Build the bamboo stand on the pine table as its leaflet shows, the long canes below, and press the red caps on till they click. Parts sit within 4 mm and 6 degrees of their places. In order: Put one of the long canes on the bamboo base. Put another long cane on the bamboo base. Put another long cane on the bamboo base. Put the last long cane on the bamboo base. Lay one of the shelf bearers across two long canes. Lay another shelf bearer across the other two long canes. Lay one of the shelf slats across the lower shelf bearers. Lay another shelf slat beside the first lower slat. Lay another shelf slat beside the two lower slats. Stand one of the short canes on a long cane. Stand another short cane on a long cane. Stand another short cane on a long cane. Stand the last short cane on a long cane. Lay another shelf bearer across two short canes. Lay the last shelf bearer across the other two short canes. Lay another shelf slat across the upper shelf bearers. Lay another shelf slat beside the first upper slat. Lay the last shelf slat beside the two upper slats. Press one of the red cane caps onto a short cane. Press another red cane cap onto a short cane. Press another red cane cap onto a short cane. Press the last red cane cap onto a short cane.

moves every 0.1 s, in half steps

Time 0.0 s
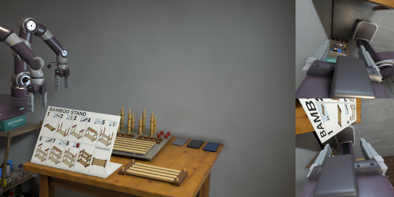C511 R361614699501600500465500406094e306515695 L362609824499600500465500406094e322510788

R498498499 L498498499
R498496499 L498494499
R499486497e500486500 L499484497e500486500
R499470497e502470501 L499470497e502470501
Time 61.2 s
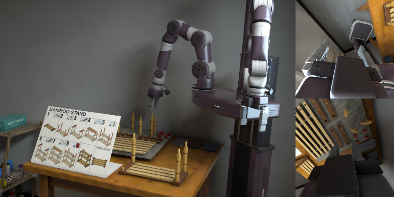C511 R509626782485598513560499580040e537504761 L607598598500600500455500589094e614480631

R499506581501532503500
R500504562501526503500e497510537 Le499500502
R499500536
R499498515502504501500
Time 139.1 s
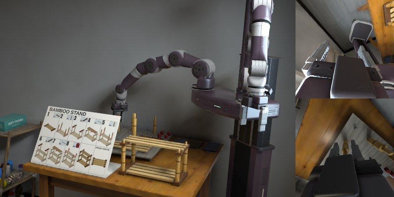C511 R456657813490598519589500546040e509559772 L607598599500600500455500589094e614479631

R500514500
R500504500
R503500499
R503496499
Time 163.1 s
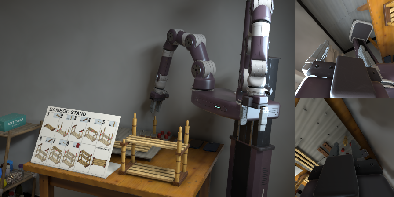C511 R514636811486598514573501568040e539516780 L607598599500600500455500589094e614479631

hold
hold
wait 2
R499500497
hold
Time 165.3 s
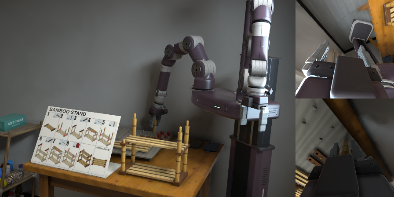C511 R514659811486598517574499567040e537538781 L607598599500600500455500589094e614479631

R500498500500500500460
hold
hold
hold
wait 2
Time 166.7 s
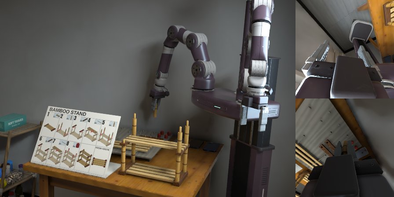C511 R513629806485597516570499571019e539509775 L607598599500600499455501589094e614479631

R490446407498468499500
R487462397498464499500
R484474394498464499500
R485480392498462499500
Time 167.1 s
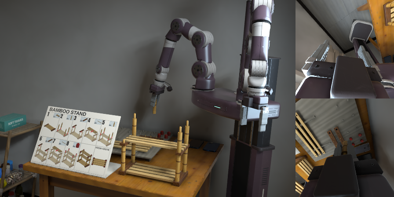C511 R511620785482598512550499586019e542501760 L607598598500600500455501589094e614479631

R485480392498462499500
R487480393498462499500
R488480391496462500500
R486480390496462500500
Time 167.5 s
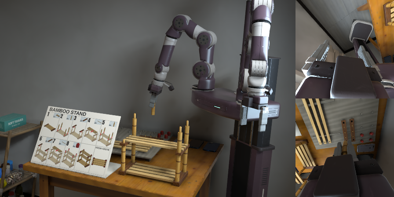C511 R508617762479598507525498597019e544497747 L607598598500600500455501589094e614479631

R486478390498462499500
R488478391498462499500
R487480393496462499500e495482451 Le499500502
R485480392496462499500
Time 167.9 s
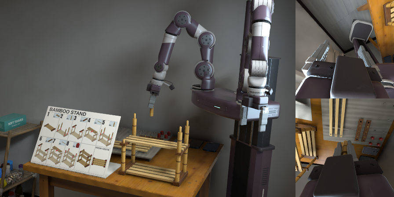C511 R505613739479598501497499600019e542492736 L607598598500600500455500589094e614480631

R486478390498462499500
R487478388497462501500
R487478388497462501500
R485476387498462499500
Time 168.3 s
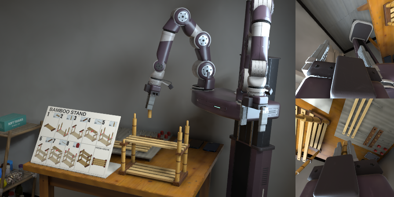C511 R502610716480598495470499595019e539489724 L607598598500600500455500589094e614480631

R484478389498464499500
R482482389498464499500
R478486389498464499500
R472490391496464499500
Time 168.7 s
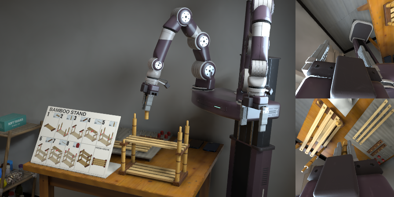C511 R498607696482598491449499586019e539490714 L607598598500600500455500589094e614480631

R465496395496466500500
R456502400497470501500
R447508407497474501500
R438514415497476501500
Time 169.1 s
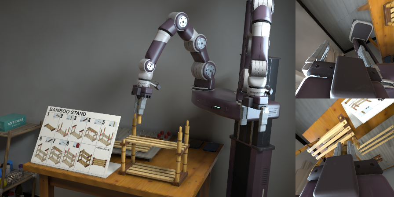C511 R488607671486598486429499570019e533497704 L607598598500600500455500589094e614480631

R435518422497478501500
R437520429497482501500
R453522448497488501500
R473522470497492501500
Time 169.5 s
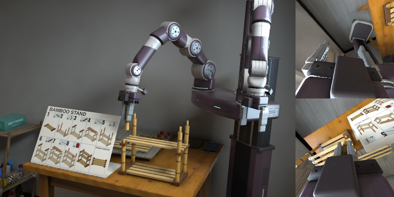C511 R475612657488598484420500561019e524509696 L607598598500600500455500589094e614480631

R488512487
hold
hold
hold
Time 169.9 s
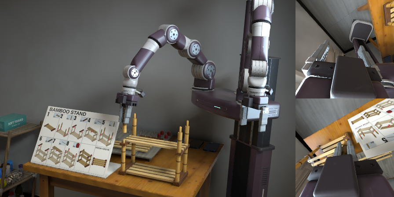C511 R474614655488598483419500559019e523511695 L607598598500600500455500589094e614480631

hold
hold
R500498504
R502498505
hold
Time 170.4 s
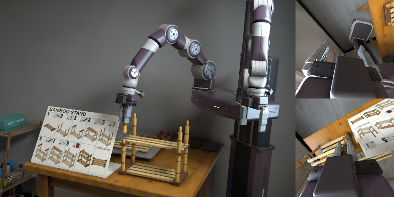C511 R474614655488598483419500559019e523511695 L607598598500600500455500589094e614480631

hold
hold
R500518504499500502500
R500538506
R500542506
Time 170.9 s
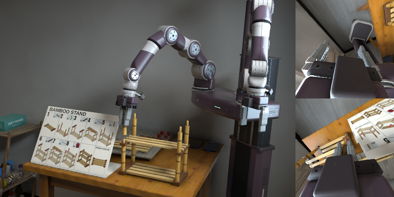C511 R473618655487598483419500559019e521513694 L607598598500600500455500589094e614480631

R500534504
R499524502
R501520503
R501518503
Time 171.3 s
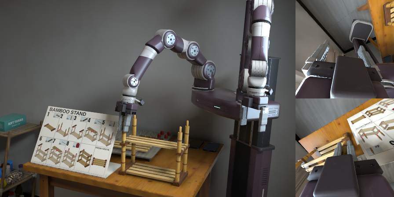C511 R473624656487598483419500559019e519517693 L607598598500600500455500589094e614480631

R503516503
R501510503
R502502501
hold
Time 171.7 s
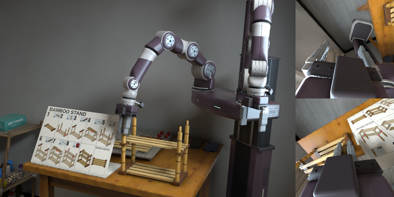C511 R473627656487598483419500559019e519519692 L607598598500600500455500589094e614480631

R501500503
R501500503500500500521
hold
hold
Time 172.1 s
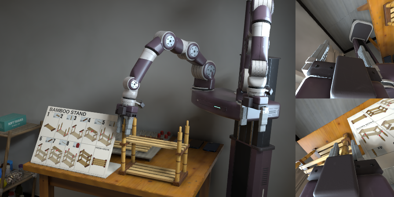C511 R473627656487598483419500559040e519519692 L607598598500600500455500589094e614480631

hold
R501492503
R504472506
R507450511
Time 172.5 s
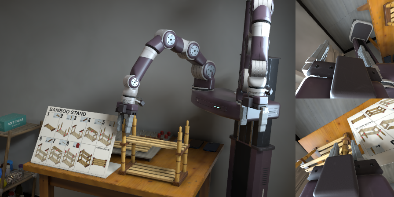C511 R474623656487598483419500559040e520517693 L607598598500600500455500589094e614480631

R510438512
R513436518
R516442536501508498500
R522452560501516496500
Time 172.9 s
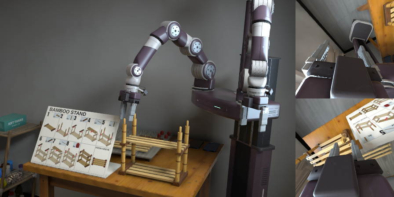C511 R476612660487598483421500561040e525507698 L607598598500600500455500589094e614480631

R529460581502524494500
R532466596502530494500
R536476603502532494500
R535492605503532493500
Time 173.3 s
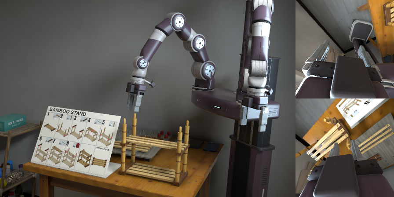C511 R484605682487598487437502578040e531496709 L607598598500600500455500589094e614480631

R533508606503532493500
R531524606505532493500e494486538 Le499500502
R528534602505530493500
R527544600502528494500
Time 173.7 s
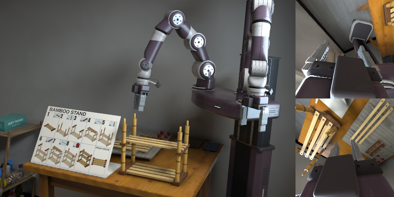C511 R490610704489599490456504590040e531493718 L607598598500600500455500589094e614480631

R525550597502528494500
R526554595504528495500
R527556593504526495500
R525558593504526495500
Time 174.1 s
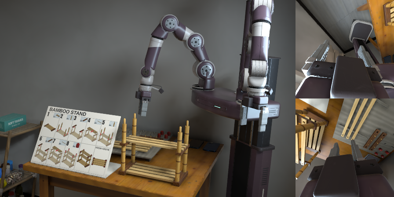C511 R495622723491599493475504597040e524498727 L607598598500600500455500589094e614480631

R525558593504526495500
R527560593503526497500
R527558593503526497500
R526558591504526495500
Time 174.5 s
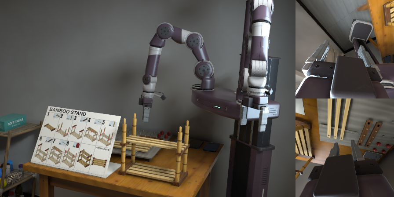C511 R500634743494600496494504600040e521508740 L607598598500600500455500589094e614480631

R526558591504526495500
R526558591504526495500
R525558593503526497500
R526558591503526497500
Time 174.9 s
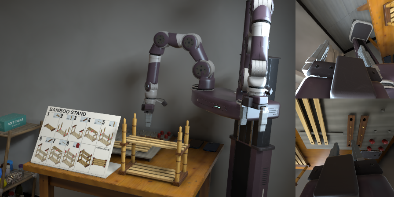C511 R504645760496600498511503599040e519520756 L607598598500600500455500589094e614480631

R526558589504526495500
R522556583504524495500
R518554560503518497500
R511548534503510499500
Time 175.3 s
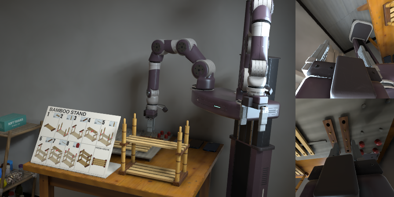C511 R509659778499600499528501596040e518531771 L607598599500600500455500589094e614480631

R508528514
R503508503
hold
hold
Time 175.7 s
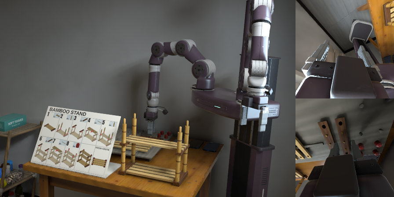C511 R509661779499600500529500596040e517535773 L607598598500600500455500589094e614480631

hold
hold
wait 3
R501506496502502501500
R500512496503504499500
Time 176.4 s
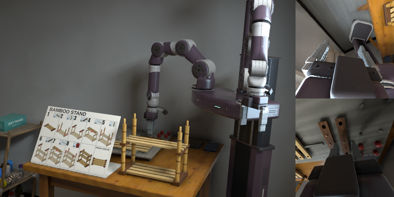C511 R509662779499600500530500595040e517535772 L607598598500600500455500589094e614480631

R499516497
R501520498
R503528499
R502534501
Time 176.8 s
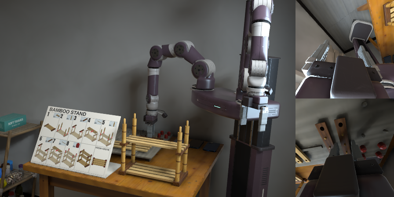C511 R509667778500600501531499595040e516540773 L607598598500600500455500589094e614480631

R500524500
R500512500
hold
hold
